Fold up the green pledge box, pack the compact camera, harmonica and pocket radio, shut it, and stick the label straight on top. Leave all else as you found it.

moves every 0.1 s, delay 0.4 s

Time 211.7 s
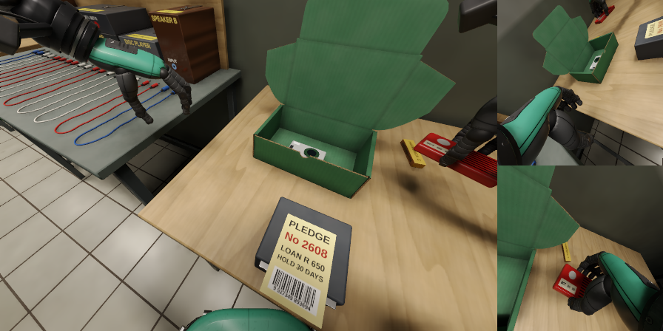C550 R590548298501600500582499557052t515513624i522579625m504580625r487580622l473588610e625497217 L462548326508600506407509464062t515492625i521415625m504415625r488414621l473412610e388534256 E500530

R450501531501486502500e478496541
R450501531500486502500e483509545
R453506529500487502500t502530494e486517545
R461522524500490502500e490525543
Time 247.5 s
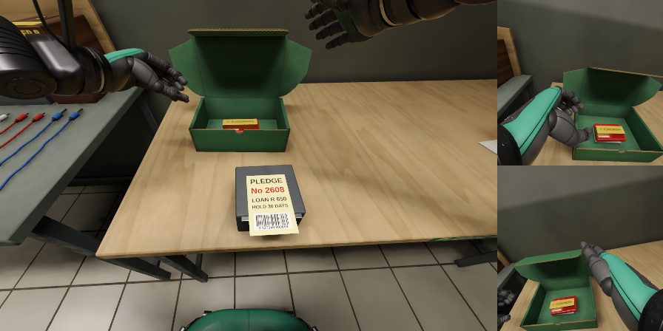C550 R526522336432566532536492593029t556604574i527643597m505654602r483645597l460622585e619522258 L469540338569565530530512405039t515480624i521426625m504426625r488425621l473423609e381523242 E500530

R520505514493501517500 L486489511492498482500
R521505514493501517500 L486489511492498482500
R522506515493501517500 L486489511492498483500
R522506515493501517500 L486490511492498483500
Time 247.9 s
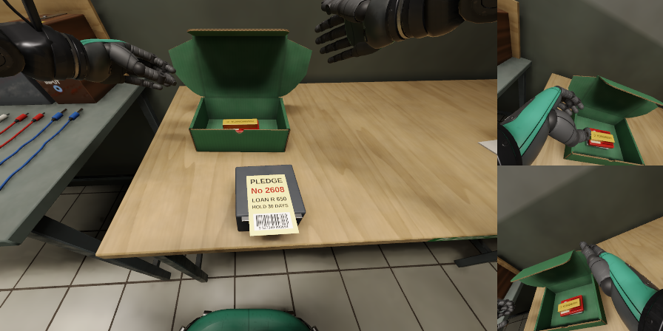C550 R532524342418550526536511593029t556604574i527643597m505654602r483645597l460622585e623527253 L463535342583550524533492406039t515480624i521426625m504426625r488425621l473423609e380524240 E500530

R522506514494501516500 L487490510492498484500
R514503509496501510500 L492493506495499490500
R505501503e502498497
hold
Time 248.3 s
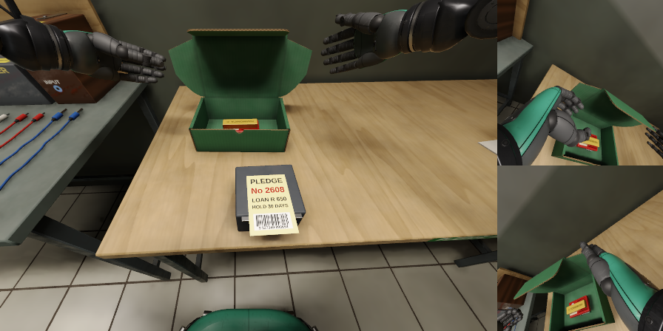C550 R540526348408531523532529590029t556604574i527643597m505654602r483645597l460622585e625531249 L458529347593530522531472409039t515480624i521426625m504426625r488425621l473423609e380525240 E500530

hold
R500500500
hold
hold
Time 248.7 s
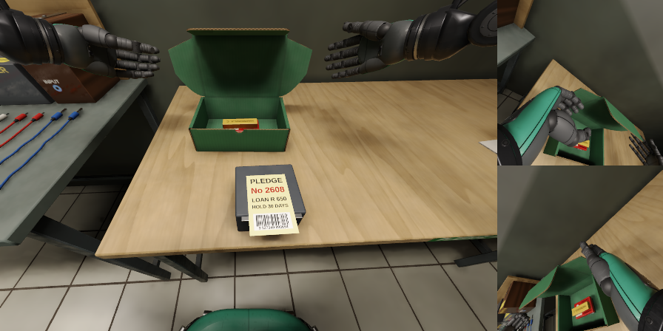C550 R545526351405520522528537588029t556604574i527643597m505654602r483645597l460622585e626532248 L455526349596520522528463411039t515480624i521426625m504426625r488425621l473423609e381525240 E500530

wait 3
Lt505498500i500496501m500499500
Lt528486498i501481500m500487503r500496501l499500500
Lt548464486i503458492m500462501r499480501l497491499
Lt547445469i505442475m500440490r497458496l493477494
Lt521437457i504456476m500442479r496446483l491467487
Lt494449462i502479485m501466482r497458481l491467480
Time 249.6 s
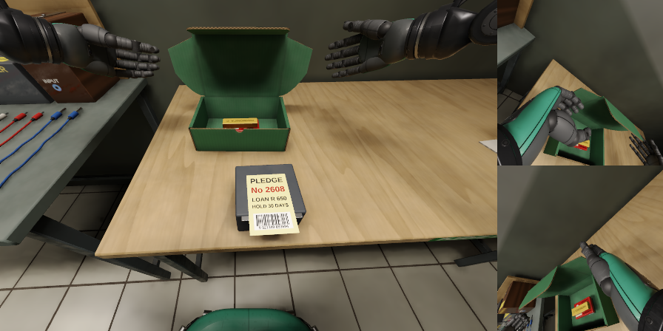C550 R545526351405521522529537588029t556604574i527643597m505654602r483645597l460622585e626532248 L455526349596520522528463411040t516480625i521425625m504426625r488425621l473423609e381525240 E500530

Lt484469477i501491491r498478485l495480486
Li501494494m500491491r499490491l498491492
Lt494496499r499493492l499495494
R497500505 L505500507e503493508
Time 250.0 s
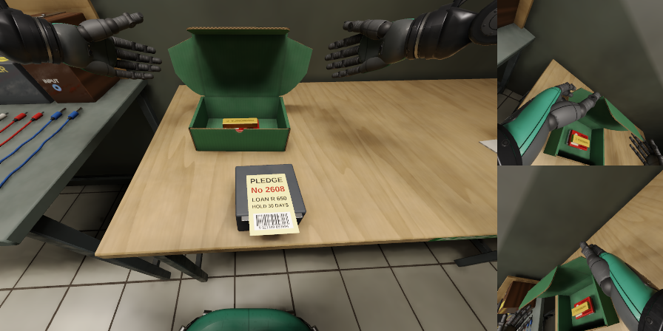C550 R545526351405521522529537588029t556604574i527643597m505654602r483645597l460622585e626532248 L455526349596520522528463411045t573427596i525367606m504366618r485383618l466401603e381525240 E500530

R491500516 L512500522e509491520
R486500520 L518499527l500499499
R482501517 L519501521
R482499508 L518499509
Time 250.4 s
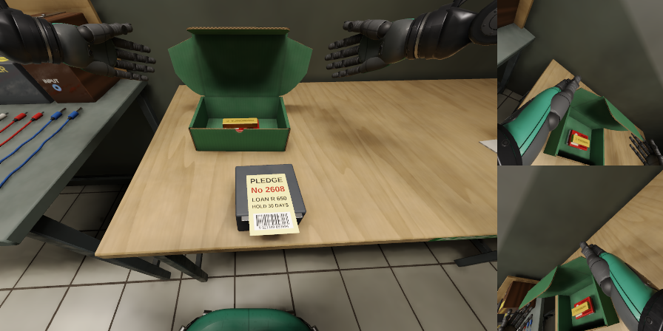C550 R545526351405521522529537588029t556604574i527643597m505654602r483645597l460622585e626532248 L455526349596520522528463411029t557396574i527357597m504348603r483358600l461380588e381525240 E500530

R484498498 L515498499r500500501
R487498493 L513498493
R489499492 L511499492
R490500490 L509500491
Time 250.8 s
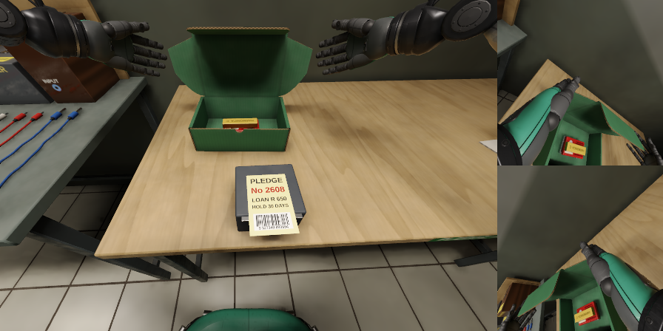C550 R539526357405521522528538588029t556604574i527643597m505654602r483645597l460622585e622532255 L461527358596520521527463411030t556396575i527356596m504347602r482356597l460377585e385522249 E500530

R491500488 L510500488
R491500485500499501500 L511500485
R489500483m500499500r500496504 L512500483
R487500482m500499501r500496505 L514500482m501503503
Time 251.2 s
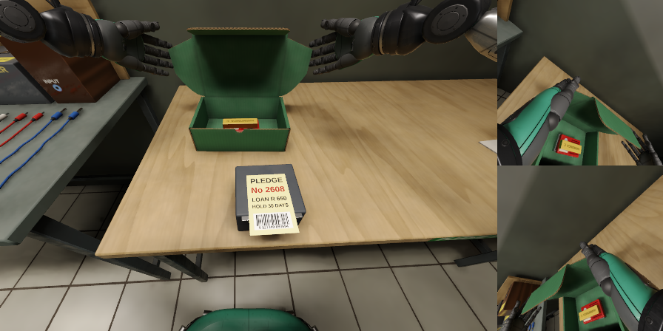C550 R534526356405521522529537588029t556604574i527643597m505654602r483646597l460622585e621532257 L467526357596520522528463411030t556396575i527356596m504347602r482354596l460377585e386521251 E500530

R485499482m500498503 L516499482
R484499483500497501500m500498502 L517500483m501503504
R485501485500496501500m500496504r500494507 L516501484500504498500m501503504r501506508
R486501487499495501500r500493508 L515501487499505498500m500503504r501507508
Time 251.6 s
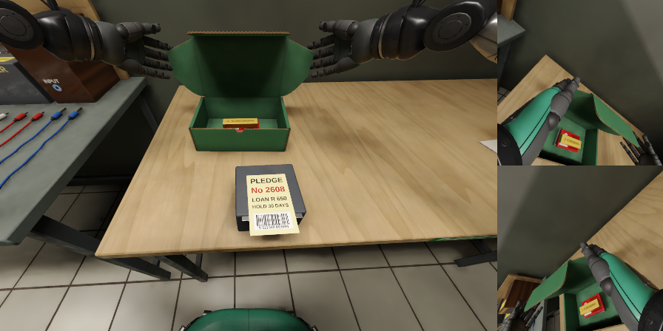C550 R531526351405521524530537588030t556604574i527643597m504655599r482649591l460622585e622531254 L469526351595521524530464412031t556396575i527356596m504344598r482350591l460377585e384521248 E500530

R488500489499495501500m500499501r500493508 L514500489499506499500m500501502r501507508
R489500491500494501500m500501500r500494507 L512500492500507499500m500499499e500497502
R490500494500493501500 L510500494500507500500r501504505
R493499497500492501500 L507500497500508500500r501503503
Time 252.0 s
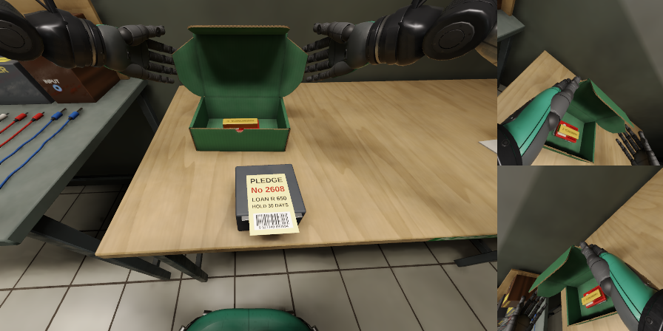C550 R526526344405521523529537588029t556604574i527643597m504653602r482647594l460622585e623531253 L474526345595520523529464411030t556396575i527356596m505346601r482353594l460377585e383521246 E500530

R495499498500492500500m500500499r500498502 L505500498500508500500r501503503
R501502497503493497500m500499500e501497498 L499502497503507502500i500501501r500501500
R510506494507495492500m501499500r500502498 L490505494507505508500m499501501r500498498
R517508492510496487500m501499502r500504496 L483508492510504513500r499496495
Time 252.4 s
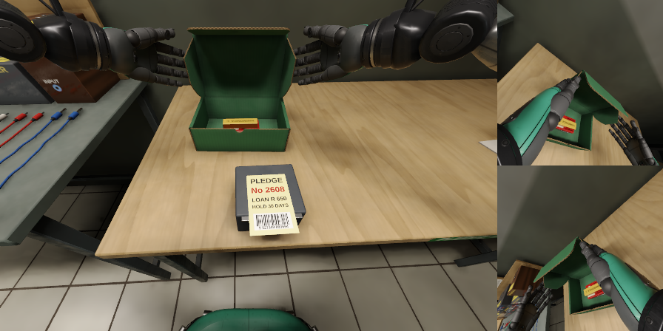C550 R522526341403521515522537590029t556604574i527643597m504654602r482642600l460622585e622532254 L479527341597520515521463410030t556396575i527356596m505346602r482357600l460377585e384520246 E500530

R520509492511496485500r500504496 L481509491511504515500i500502502r500496496
R520508494511496485500m500500501 L480509493511505515500
R521508495511496485500 L479508495510504515500r500499499
R519506500511496485500 L481505500510504514500
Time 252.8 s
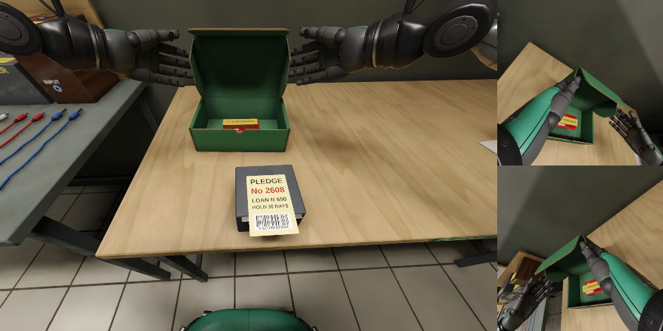C550 R523528339404525507515532593029t556604574i526644596m504654601r482641602l460622585e623531253 L478528339597525507515468407030t556396575i526356596m504346601r483359602l460377585e383522246 E500530

R515502506511496486500 L485501505511504514500
R509499511511496486500 L491499511511504515500i500499500
R503498514511497485500 L497499514511503515500
R500497515511497485500 L500498515511503515500
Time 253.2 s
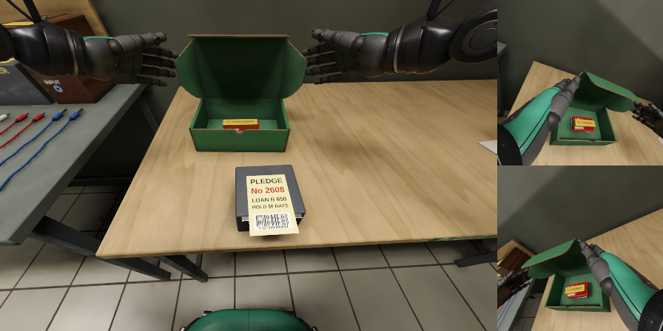C550 R531533336411545507515514598029t556604574i527644597m505654602r482645598l460622585e626531247 L469533337589544507514486402029t556396575i527357597m504347602r483355598l460377585e381524241 E500530

R499498515511497486500 L500497516511503514500
R499498516511497486500 L500496517511504514500
R500497517511496486500 L500497517511504515500
R501496518511496486500 L499497517511503515500e506491512
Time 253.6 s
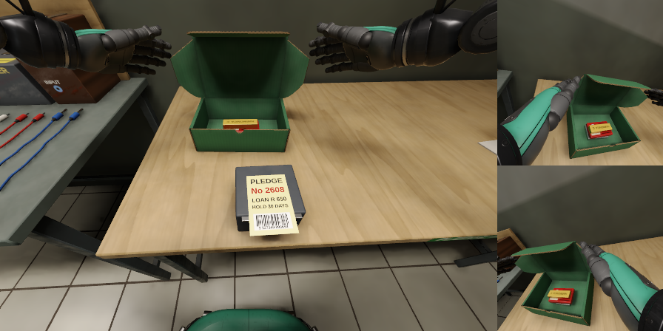C550 R536533341422561511510495599029t556604574i527643597m505654602r482645598l460622585e625531248 L465534341579561511510505401030t556396575i527356597m504347602r483355598l460377585e381523242 E500530

R502497518511497485500 L498496518511503514500e507490511
R502496518511497485500 L498495518511503514500
R502495518511497486500 L497495518511503515500
R502496519511497486500e492493510 L497495519511503515500
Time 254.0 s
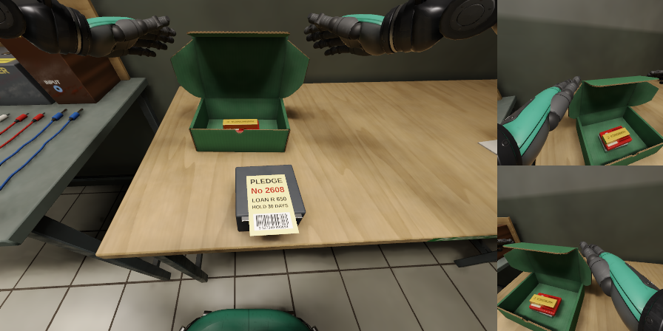C550 R536533348435574518502478597029t556604574i527643597m505654602r482645598l460622585e622530254 L464533348565574518501522403030t556396575i527356597m504347602r483355598l460377585e384521248 E500530

R503495520512497486500 L497495520511503514500
R504493520512497486500 L496494520511503514500
R505493521511497486500 L495493521511503515500
R505492521511497485500 L495492521511503515500
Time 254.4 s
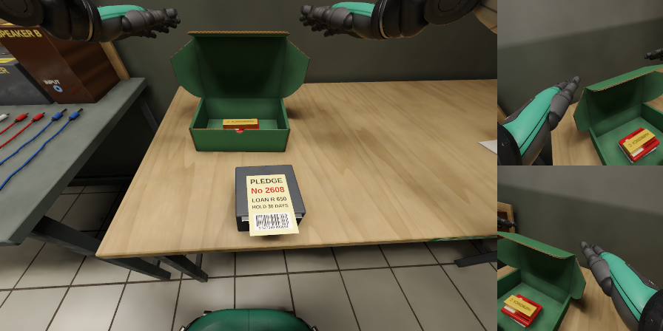C550 R538532356451583527490464593029t556604574i527643597m505654602r482645598l460622585e619528260 L463532356550582528490537408030t556396575i527356597m504347602r483355598l460377585e387517252 E500530

R504492521512497485500 L495492521511504515500
R504493517509497489500 L496493517509503511500
R502496508505499495500 L498496508505501505500
hold
